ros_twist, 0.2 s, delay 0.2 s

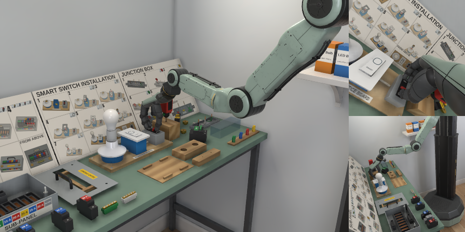R 643 -429 884, 0 0 -100, 85 -52 0, 31, tips 19 30 149, 30 81 150, 8 81 150, -13 48 79. Base. Camera 292 1089 1518, 16 -92 -35, -98 -17 2

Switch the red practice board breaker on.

twist: {linear: {x: 0.042, y: -0.027, z: 0.000}, angular: {x: 0.00, y: 0.00, z: 0.00}}
gripper: {position: 0.029}
thumb: {thumb_x: -0.003, thumb_y: 0.015, thumb_z: -0.001}
index: {index_x: 0.000, index_y: 0.000, index_z: 0.000}
middle: {middle_x: 0.000, middle_y: 0.000, middle_z: 0.000}
ring: {ring_x: 0.000, ring_y: 0.000, ring_z: 0.000}
cmd_vel: {linear: {x: 0.000, y: 0.000}, angular: {z: 0.00}}
